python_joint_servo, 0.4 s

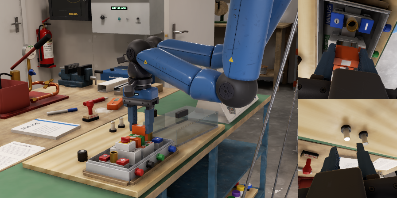R joints -9 18 80 12 -75 152, 618 -81 111, 35 26 -90, -60 80 0, 35. L joints -12 0 107 0 -107 -78, 425 144 110, 0 0 -100, -100 -1 0, 44. Torso joints 774. Base. Camera -200 1155 498, 49 -83 -25, -86 -51 -1
right.servo_j([-0.164, 0.314, 1.396, 0.209, -1.309, 2.652])
right.gripper.move(0.035)
left.servo_j([-0.202, 0.002, 1.866, 0.005, -1.869, -1.357])
left.gripper.move(0.044)
torso.move(0.774)
base.move(0.000, 0.000, 0.000)

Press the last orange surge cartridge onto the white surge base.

right.servo_j([-0.165, 0.314, 1.394, 0.208, -1.309, 2.653])
left.servo_j([-0.204, -0.004, 1.814, 0.000, -1.815, -1.350])
left.gripper.move(0.034)
